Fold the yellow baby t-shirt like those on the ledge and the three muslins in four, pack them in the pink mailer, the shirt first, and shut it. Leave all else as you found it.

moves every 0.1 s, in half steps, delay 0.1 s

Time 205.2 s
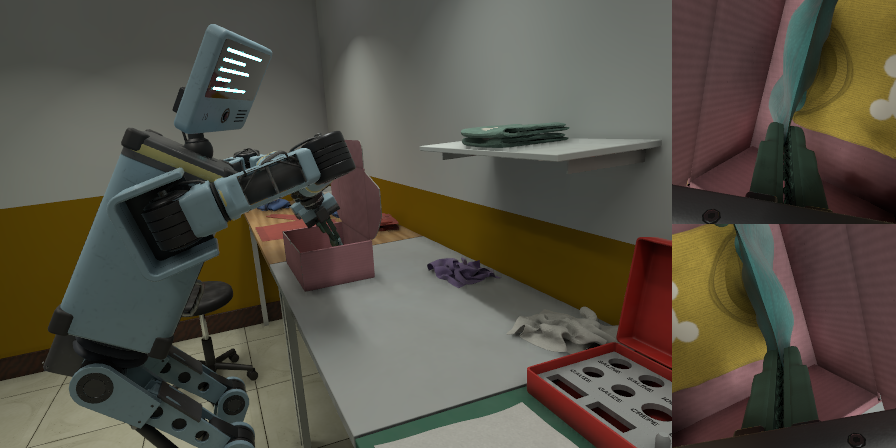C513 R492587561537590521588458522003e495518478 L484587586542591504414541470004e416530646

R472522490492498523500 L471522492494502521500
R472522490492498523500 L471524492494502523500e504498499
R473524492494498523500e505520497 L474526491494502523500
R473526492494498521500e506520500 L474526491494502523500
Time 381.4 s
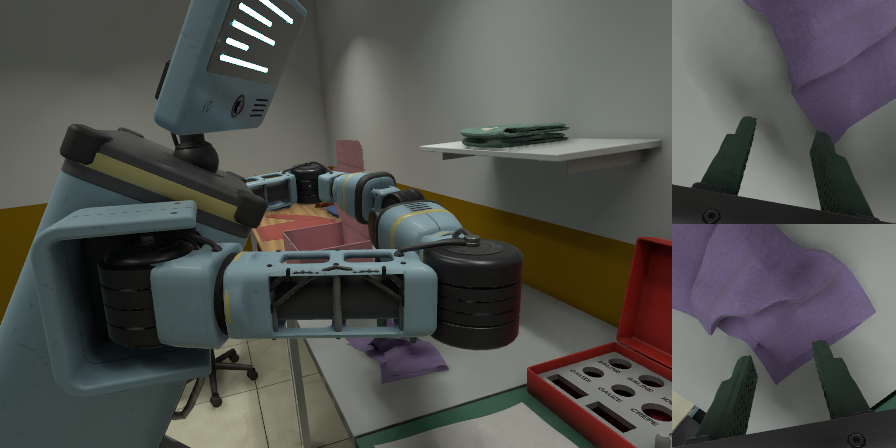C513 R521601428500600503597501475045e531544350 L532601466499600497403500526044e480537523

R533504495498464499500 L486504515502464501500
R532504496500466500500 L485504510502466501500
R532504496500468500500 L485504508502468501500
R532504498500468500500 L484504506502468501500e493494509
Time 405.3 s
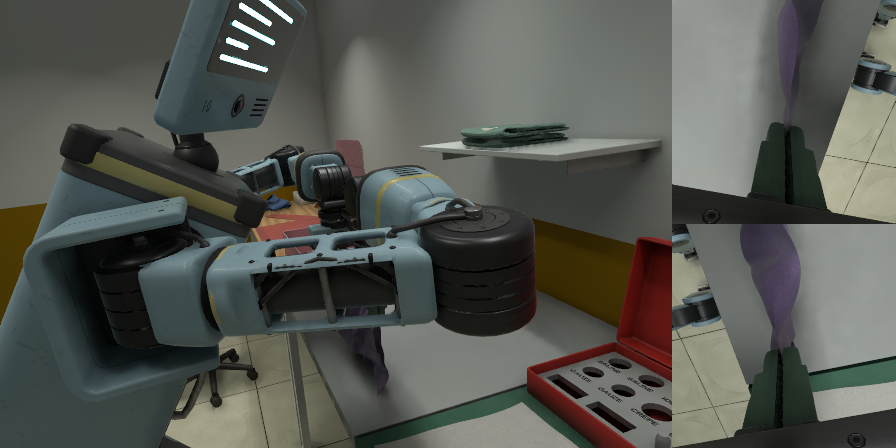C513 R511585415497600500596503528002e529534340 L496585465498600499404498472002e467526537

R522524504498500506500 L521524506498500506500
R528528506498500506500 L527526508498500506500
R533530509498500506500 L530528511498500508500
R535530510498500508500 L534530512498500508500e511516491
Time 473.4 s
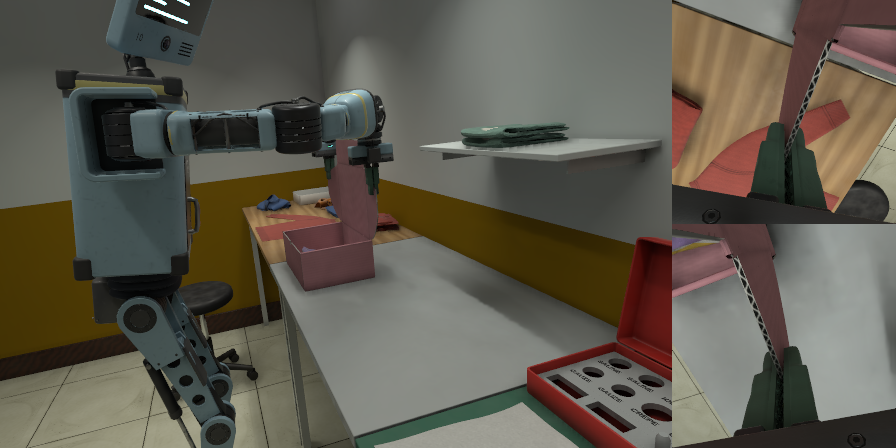C513 R521550530501600496599500517003e481500466 L491550630499600503409501458003e418503649

R480500498499536502500 L482500489499464502500e492504508
R477500500499536502500 L482500489499462502500
R477500502500538500500 L481500486500462500500
R476500504500538500500 L481500484500462500500
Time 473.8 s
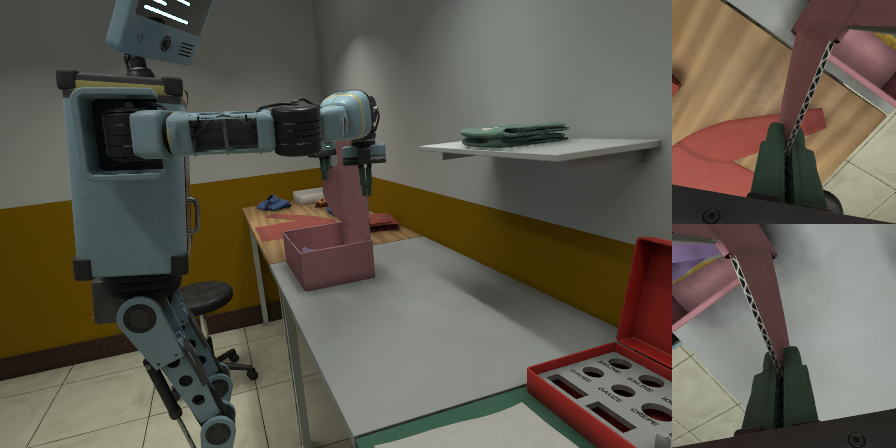C513 R516550530500600496600500491003e481501464 L488550627498600503423500437003e416504651

R478500506499538502500 L484500483500462500500
R478500506499538502500 L486500484499462502500
R479500507499536502500 L488500482499464502500
R481500507499532502500 L490500485500468500500
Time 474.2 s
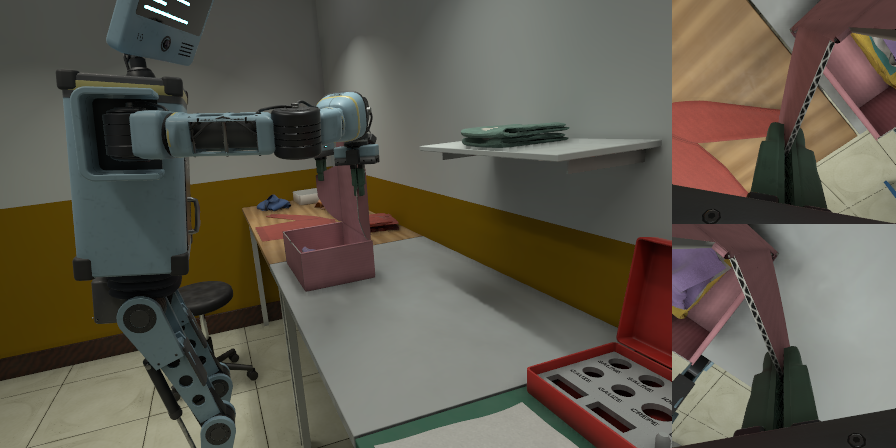C513 R511550531499600497593500464003e481502462 L484550624497600502443500418003e415505652

R488500505499520502500 L493500490500480500500
hold
L500500500500498500500
R501500498500502500500
hold
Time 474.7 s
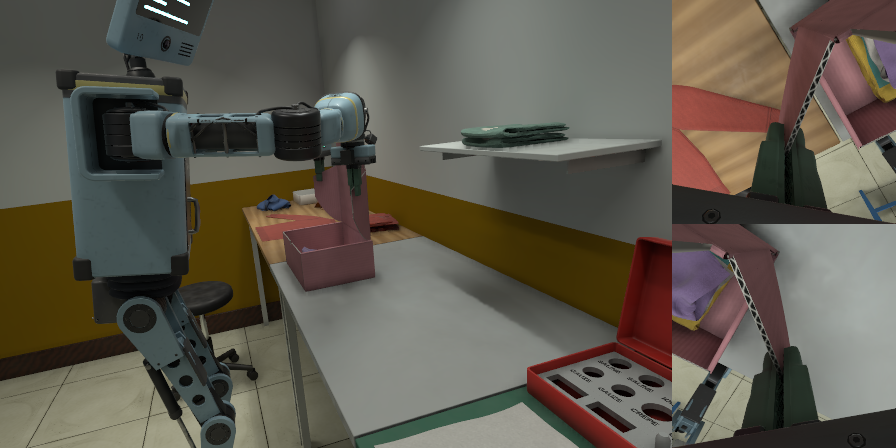C513 R509550532498600497589500454003e481503463 L483550622497600502453500412003e414506652

hold
R495500503500512500500 L497500495500488500500
R490500506500522500500e499496502 L494500490500478500500
R485500510499530502500e501496504 L492500483500470500500
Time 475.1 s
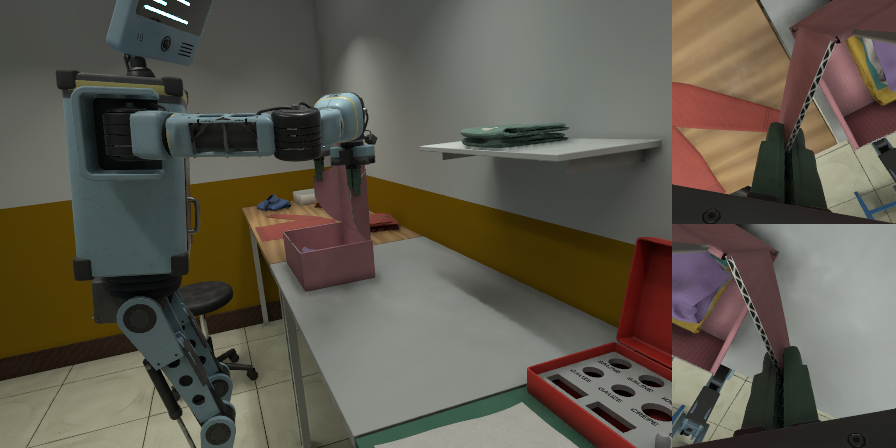C513 R509550532499600497586500449003e481503462 L483550621497600501457500410003e414506652

R484500514499536502500 L493500481500464500500
R481502516499538502500 L493500479500462500500
R483500516500538500500 L496500478500462500500
R485500517499540502500 L498500477500460500500e505498495
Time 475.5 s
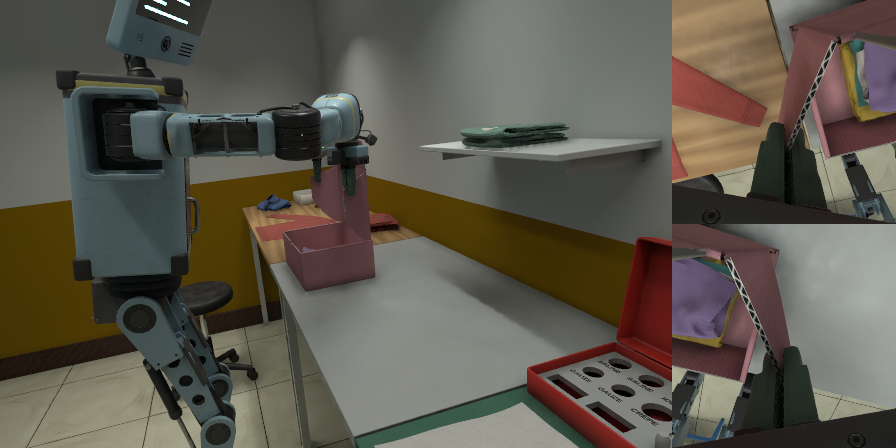C513 R505550535498600497571500430003e481503464 L481550617496600501481500402003e415507652

R487502517501540502500 L498500477500460500500
R486502519502538501500 L500502477501460498500
R486502519501538498500 L500502479501462498500
R484504519502538499500 L498504479501464496505
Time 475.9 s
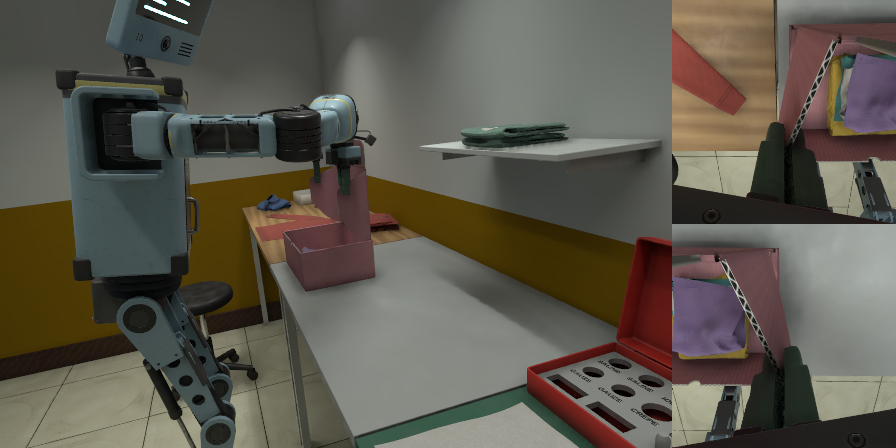C513 R502550539498600498549500413004e481504466 L481550611497600500509500400003e416507650

R485506517504536495500 L496506478502466494500
R484508512504530493500 L493508479501468490500
R483510510505524491500 L490508483501474488500
R488506505504516495500 L494506490500484492500
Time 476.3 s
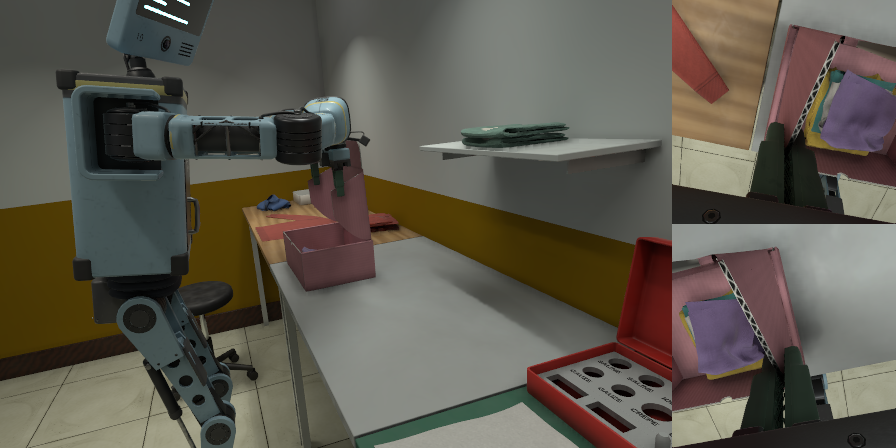C513 R498551542503600501528500404004e481505467 L480551607503600501532500405003e416509650

hold
hold
R495506496504500495500 L494506500502500494500
R487512496505500489500 L487512496506500487500
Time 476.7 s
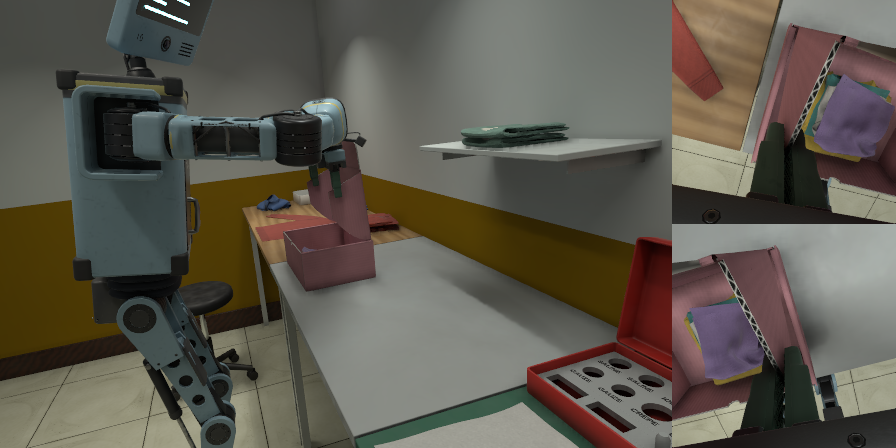C513 R497552543505600501523500403004e481506467 L479551606505600501535499406003e415509651

R479518494505500481500e497504472 L477518494507500481500
R474524491506502477500 L473524492506498477500
R470528489509502474500 L469528493508498473500
R470532489510502472500 L469532493509498469500
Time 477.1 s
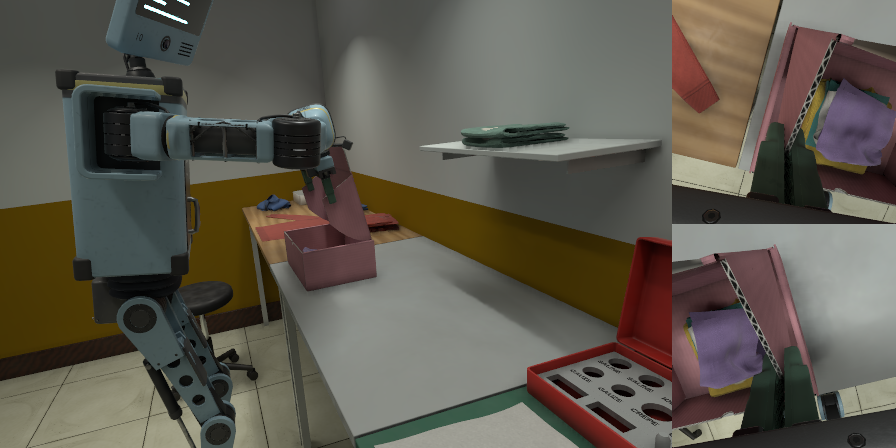C513 R492556542521598506524501403004e480507462 L474555604521598506535499406003e410512654

R470536489511502470500 L469536491509498469500
R472536490510502472500 L471536492509498469500
R475536491508500473500 L475536493508498471500e470520510
R479534492507500475500 L479534494507498475500
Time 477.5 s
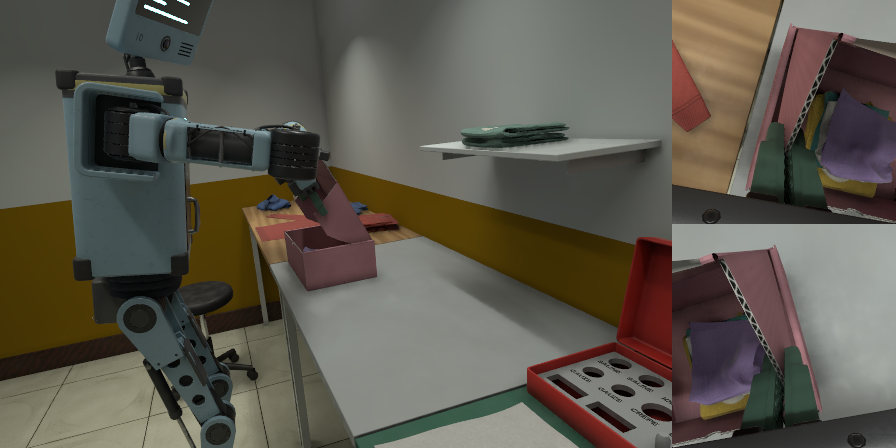C513 R486563540543589513525503403004e479513457 L468563602543589513534497406003e401517658

R483532493508502477500 L482532497506498477500
R485530494508502479500 L484528498505498481500
R490518497505502489500 L490518497503498488500
hold
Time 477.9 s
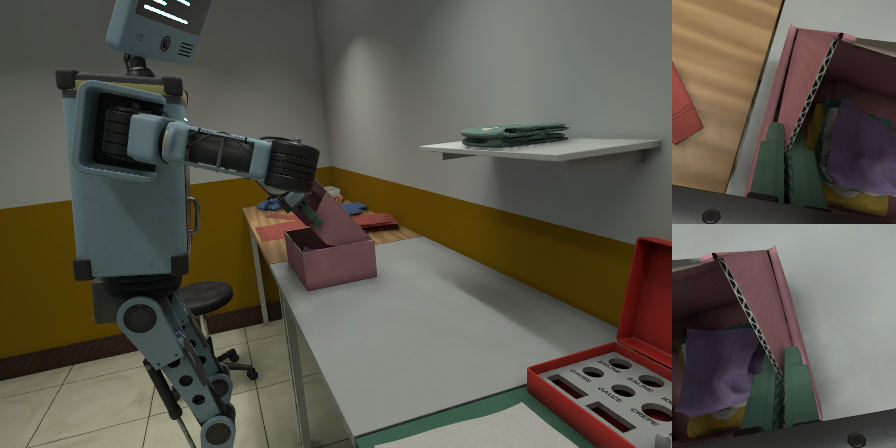C513 R482569539557580518525503403004e477519456 L464569601557580518534497406003e396522659

hold
R501502498
L501502502
hold
R501504498502500499500 L499504502501498498500
R497514497502500492500 L496512501503500490500
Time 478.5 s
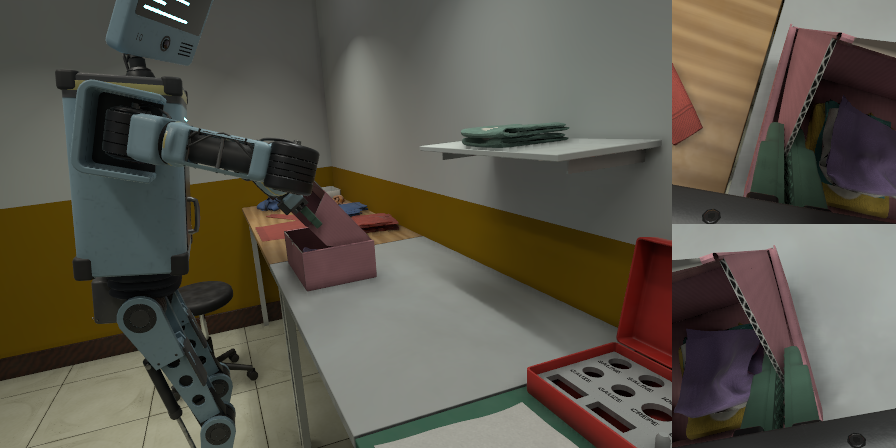C513 R482569539558580518525503403004e477520456 L464569601558580518534497406003e396523659

R493524496504500485500e497516503 L492522500504500485500
R489530495505502481500e495522505 L492528500505498481500
R491530495507502481500 L490530499505498481500
R493528496507500481500 L492528498505498481500
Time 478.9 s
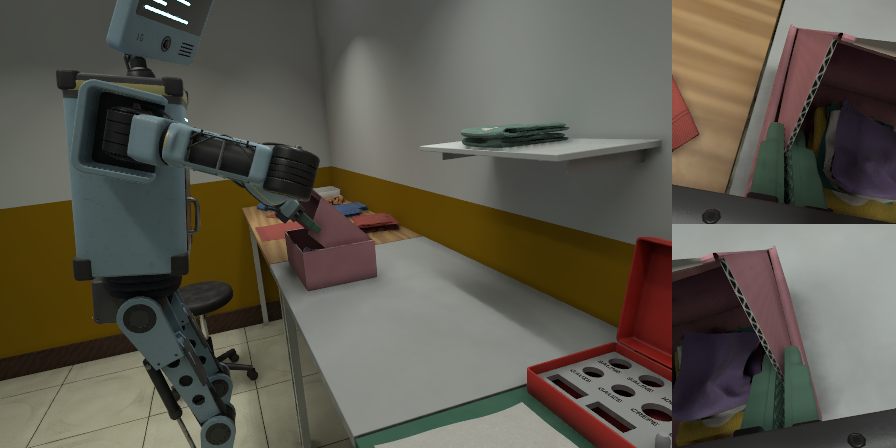C513 R481573538566573520526503404004e476523457 L463574601566573520533497406003e393527659

R493528496507500483500 L494526498505498483500
R494522498506502487500 L496520499502498486500
R496516499505502491500 L498516501501498490500
R498510499 L499508502502498494500
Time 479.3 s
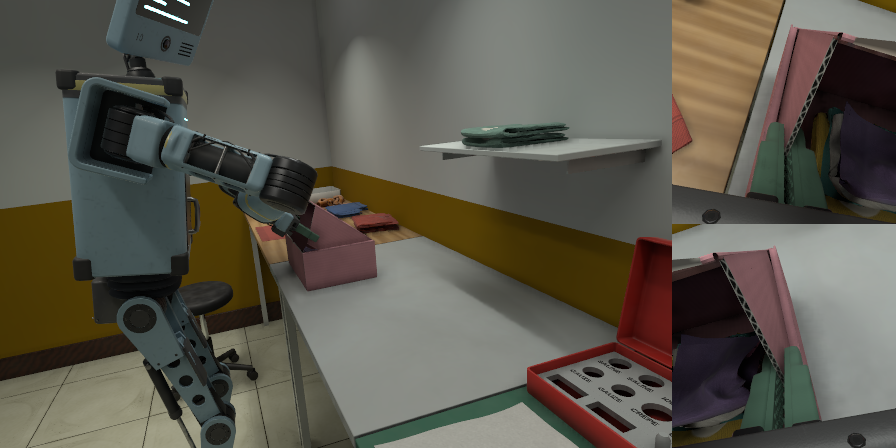C513 R479579538574563523527504404004e474528458 L461579600574563523532496405003e389532658

R501504498502500499500
R501502498
L499500502
R500502500502500501510
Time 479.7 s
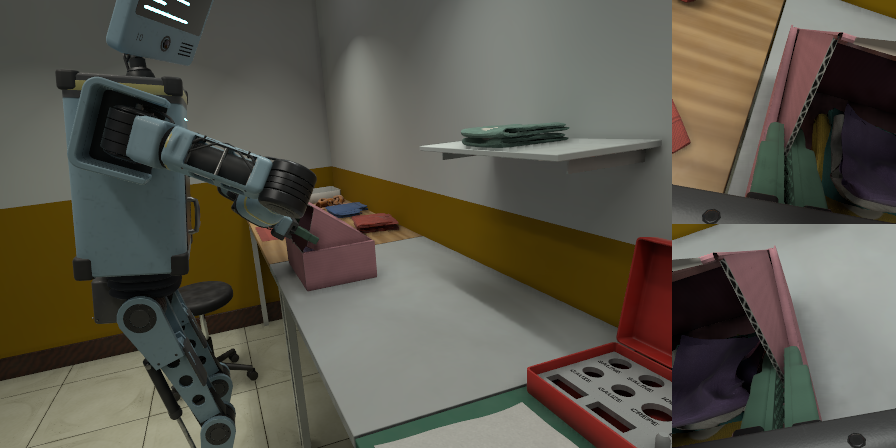C513 R479580537576561523527504404004e474530458 L461580600576561523532496405003e389533657

hold
hold
L501500498498500499500
R496496499
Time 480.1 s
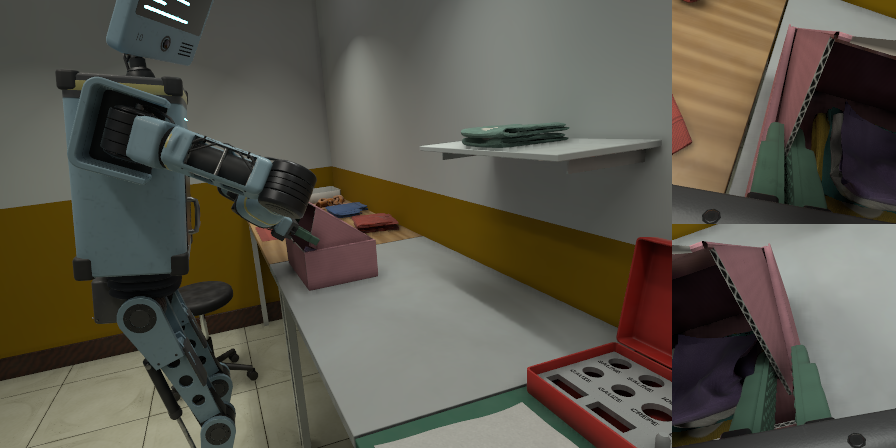C513 R479580537576561524527504404014e474530458 L461580600576561524533497406003e389533657

R488490497
R479482494e503496505
R472476490e502496507
R471476486e501498502
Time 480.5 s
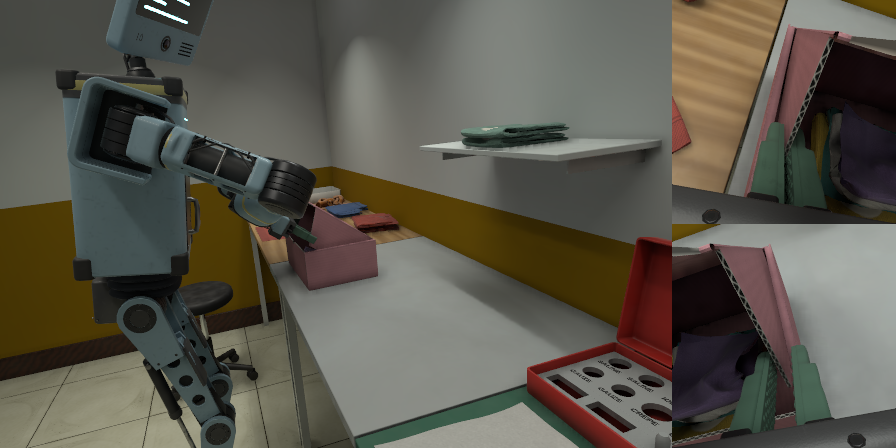C513 R477578537576561524527505404014e474529458 L461580600576561524533496406003e389533657

R481484486e501498498
R493494490
R497498489
R498498485
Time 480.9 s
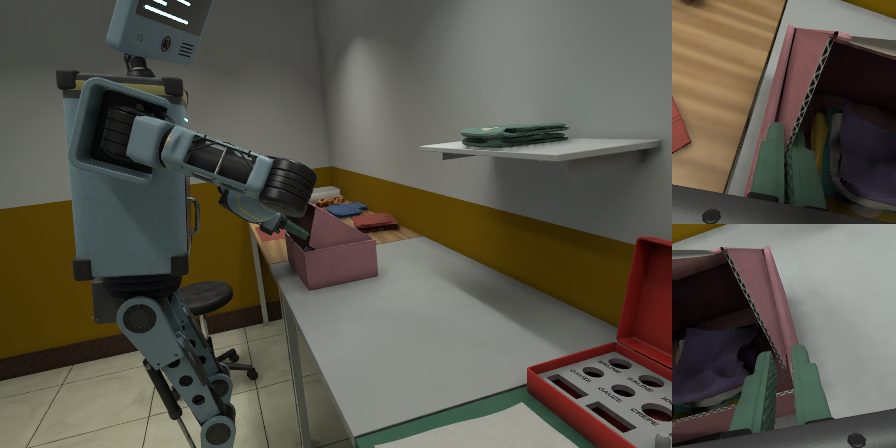C513 R472574534576561524527505404014e474529458 L461580600576561524533496406003e389534657

R499496483
R503496480500500500497
R505494476500500500497
R508494473499500502500
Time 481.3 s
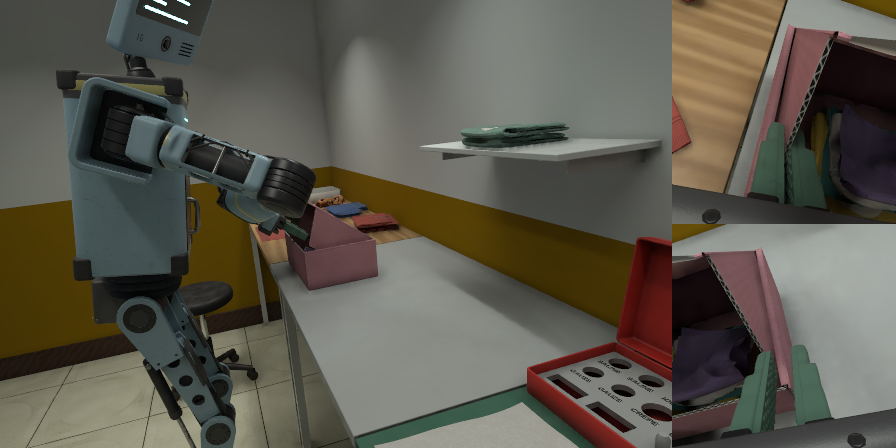C513 R472574530575561524527505404011e474528454 L461580600576561524532496405003e389534657

R514494464500500506500e497474451
R522494456502498509500e493464434
R528494452502498509500e487460422
R532496453501496511497e482460422
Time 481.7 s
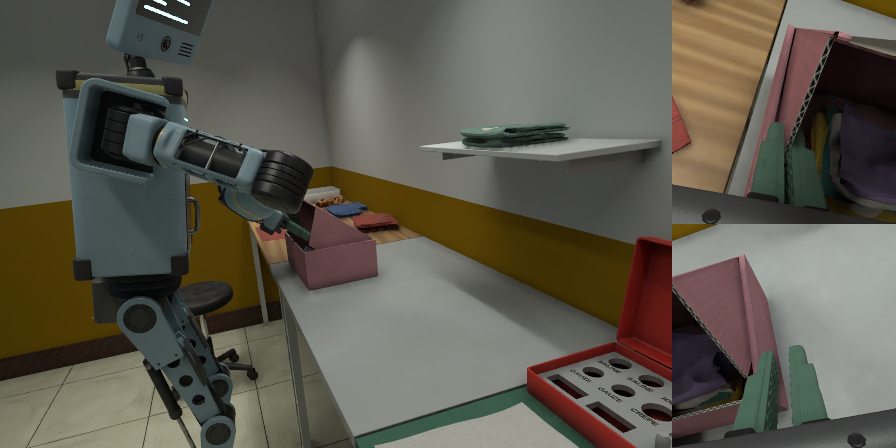C513 R475572523573564525527506404011e473523443 L461580600576561524532496405003e389533657

R532492465501496511500e483460435
R531492479500496515500
R533486495500496521500
R533484507503496528500
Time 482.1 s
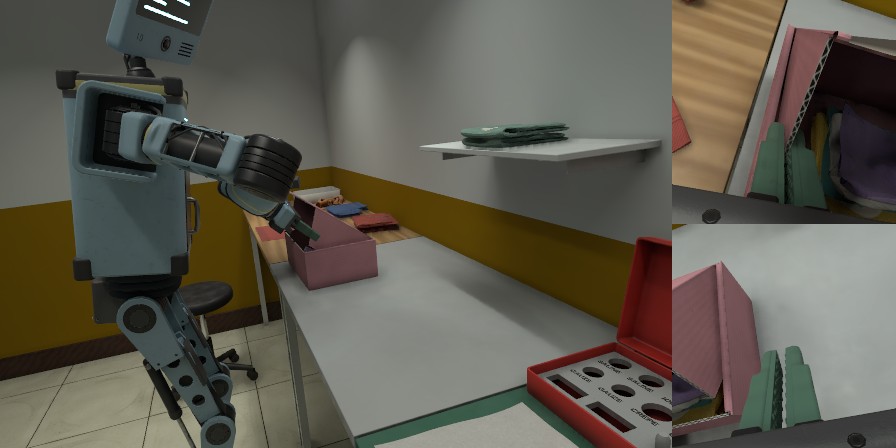C513 R482571515567570527529509405005e470515429 L461580600576561524533496406003e389533657

R537478515504496532500
R543474518504494532497
R546474521504494532500
R544478522504494532500e511462511
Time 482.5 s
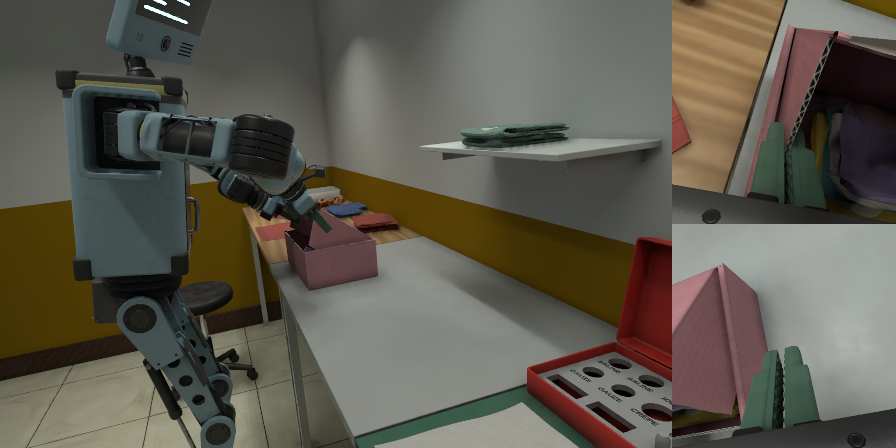C513 R490567518549582530530517406000e469506426 L461580600576561524532496405003e389533657

R541484524504494532500
R536488527502496532500
R528494541501494527500
R519500559497494524500
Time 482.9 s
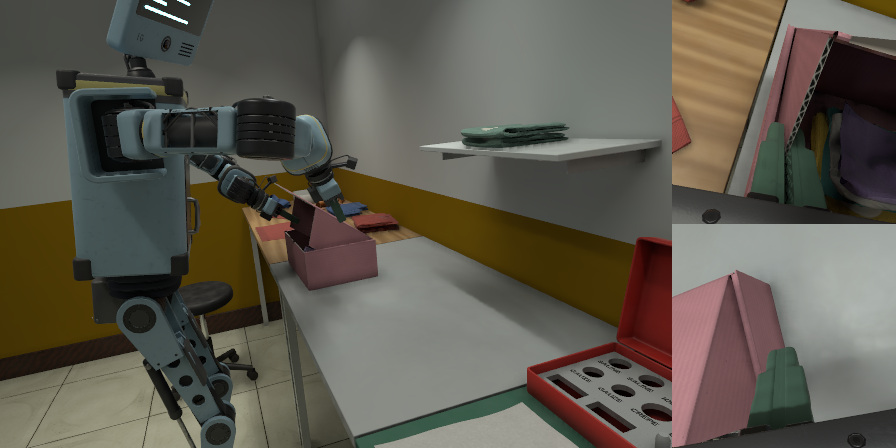C513 R500563523527590533528525407000e472500429 L461580600576561524533496406003e389534657

R510502577496494522500
R504502590497494520500
R499502593497494520500e524502600
R497502586497494518500e517502594
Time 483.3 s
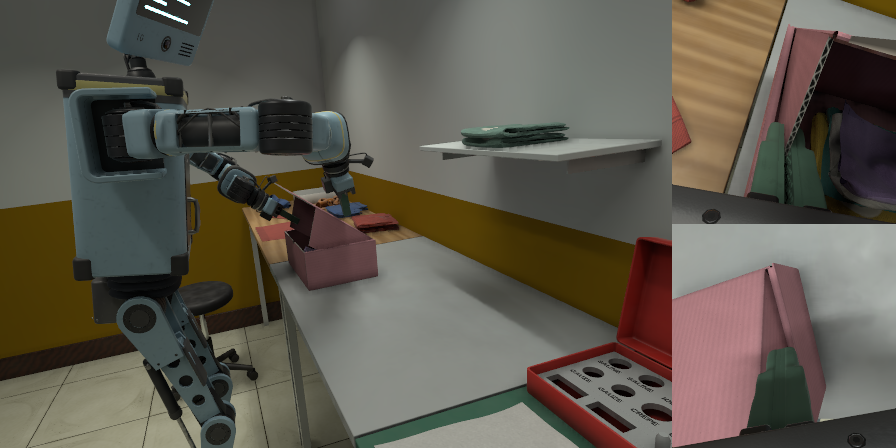C513 R502563538510594531528528408000e479500446 L461580600576561524533496405003e389534657

R496502574498496514500e509506579
R494510559499498512500e505512566
R494510550498498506500
R495516542
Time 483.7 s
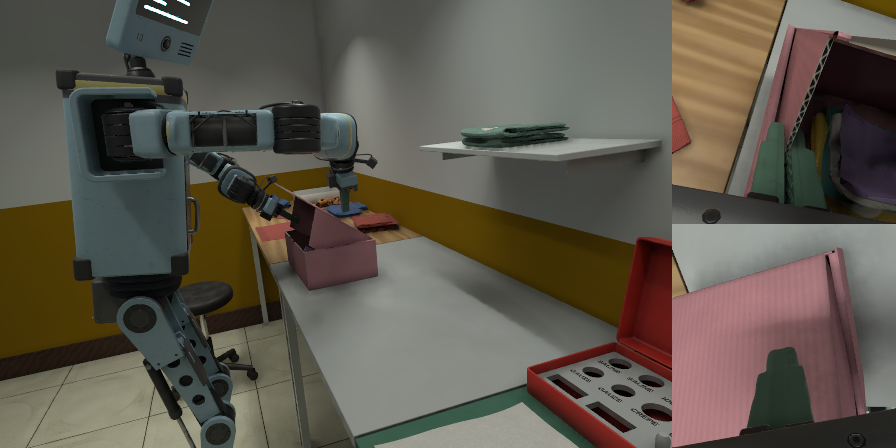C513 R501564555498595530527529408000e481502464 L461580600576561524532496405003e389533657

R494520538
R495522532499500502500
R494522528
R495520524498500501500
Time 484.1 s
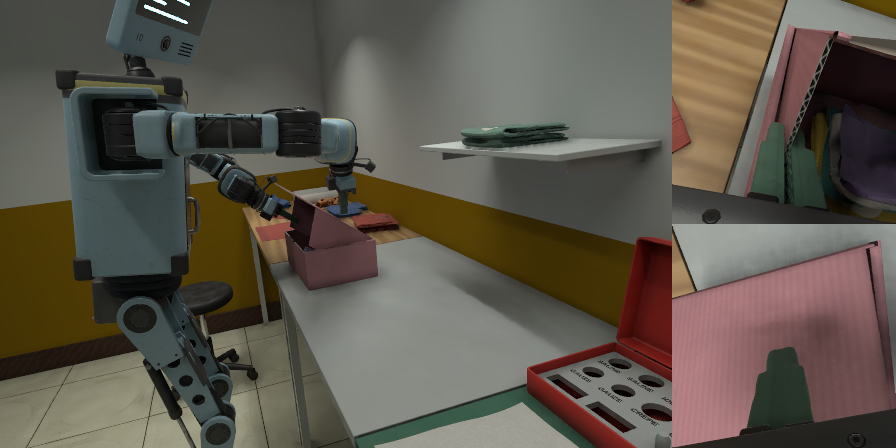C513 R500568563496596529528529408000e481504474 L461580600576561524532496405003e389533657

R497518520
R496514515
R498508508
R499502502
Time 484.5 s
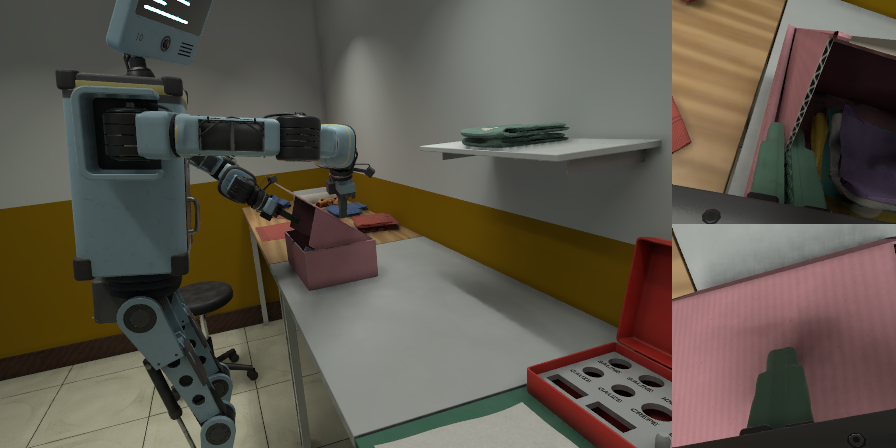C513 R499572567496596527528528408000e480507479 L461580600576561524532496405003e389533657

hold
hold
L500500500498500499511
hold
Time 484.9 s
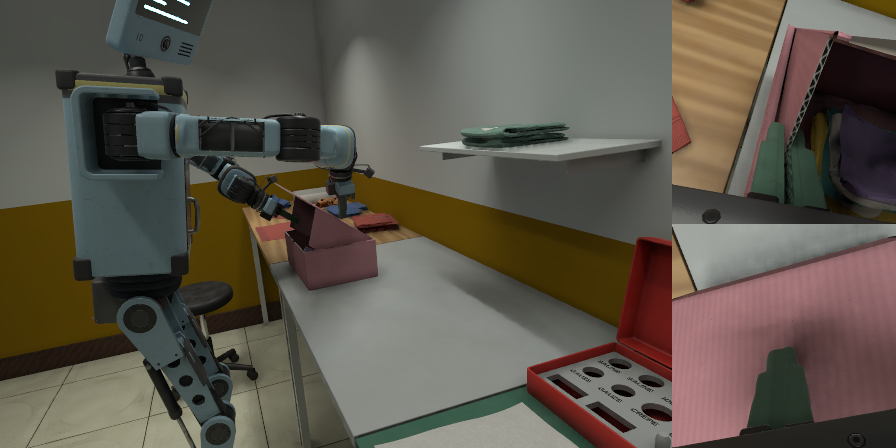C513 R499572568496596528527528408000e480507479 L461580600576561524532496405003e389533657

L500500500
hold
L496498499
L487494496
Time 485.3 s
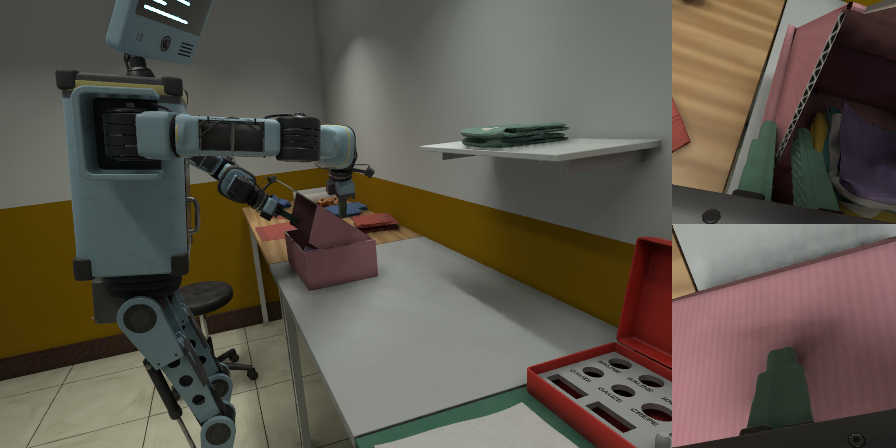C513 R499572568496596528527528408000e480507479 L461580600576561523532495406014e389533657

L475488493
L465484490e495498503
L463484492
L471488500
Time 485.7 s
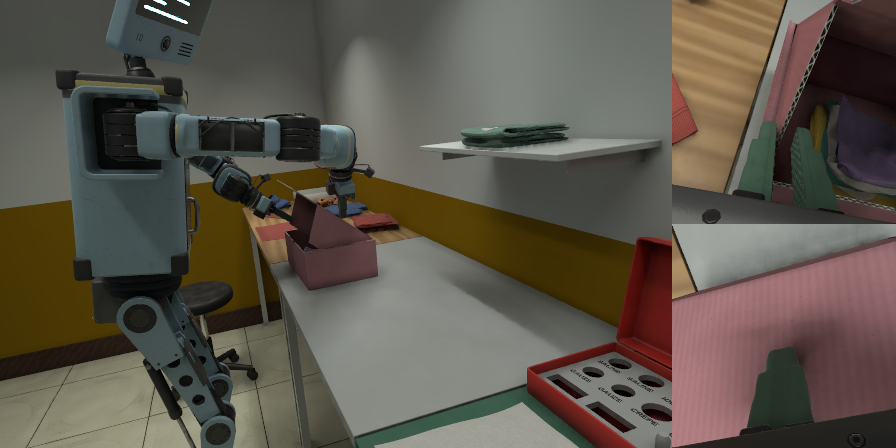C513 R499572568496596528527528408000e480507479 L455577599576561523532495405014e387533658

L478494511
L484498520
L488500528502502501500
L495498534506504502500
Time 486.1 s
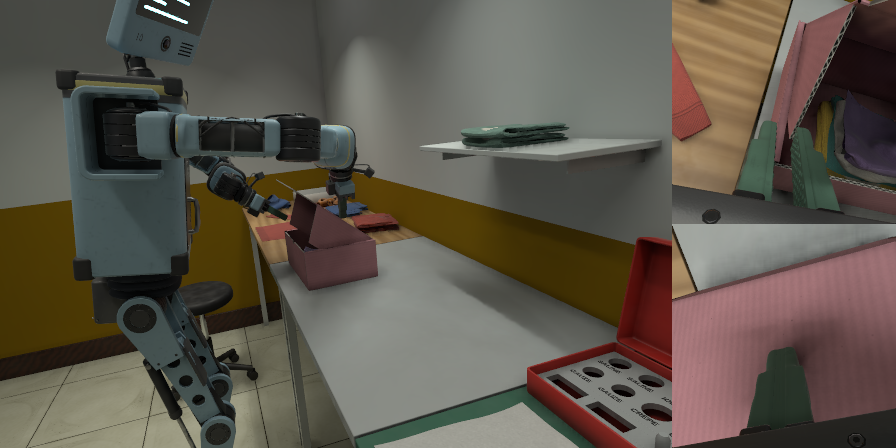C513 R499572568496596528527528408000e480507479 L451576602576561523532496405014e383532660

L499496535508508502500
L499496535508512500500
L499496533508514500503
L500494529508516500500
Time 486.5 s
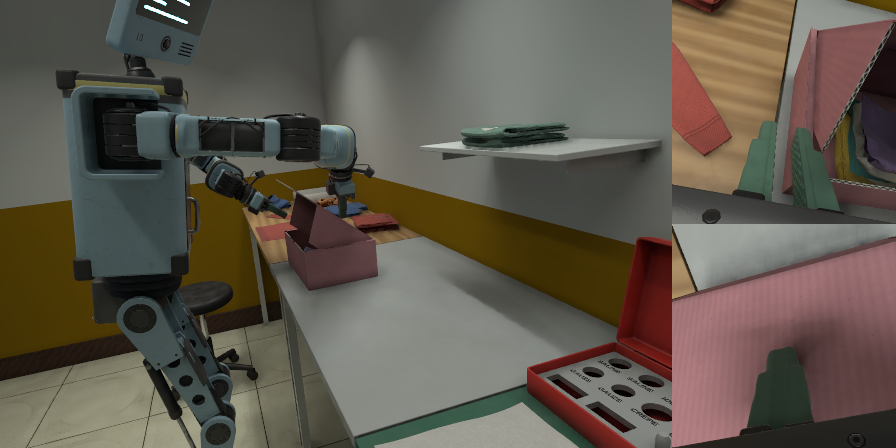C513 R499572568496596528527528408000e480507479 L450575609577560521526501403014e376526665

L499492525508518502500
L499492518508520502500
L501490513508522500500
L501490511507524498500
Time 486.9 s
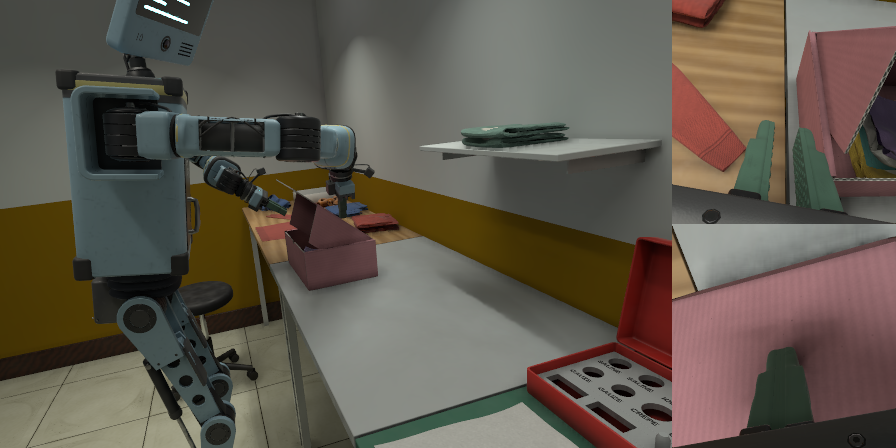C513 R499572568496596528527528408000e480507479 L450574614579560514512507401017e367518668

L499488510507526498503
L500486508509526496500
L500486506509528496500
L500486506507528496500
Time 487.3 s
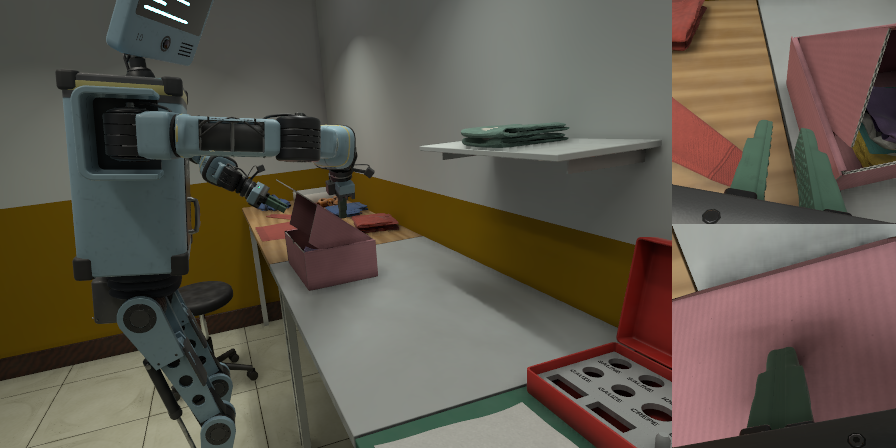C513 R499572568496596528527528408000e480507479 L450571616581558502493513401020e359512670

L500484506508528494500
L500482506510530493500
L501482504510530493503
L501482502508530492500
